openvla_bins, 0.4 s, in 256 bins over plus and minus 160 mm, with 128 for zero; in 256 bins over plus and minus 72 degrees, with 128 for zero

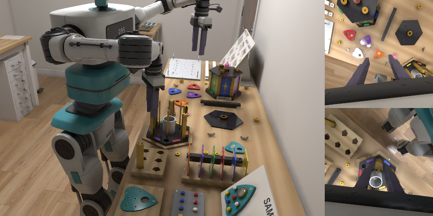R -42 14 1178, -4 89 46, -38 -44 81, 40. L 174 -281 1417, -4 89 46, 38 44 -82, 61. Base. Camera 683, 4 -89 -46

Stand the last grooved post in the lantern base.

125 112 86 129 104 115 85 128 128 128 128 128 128 121 128 128 128
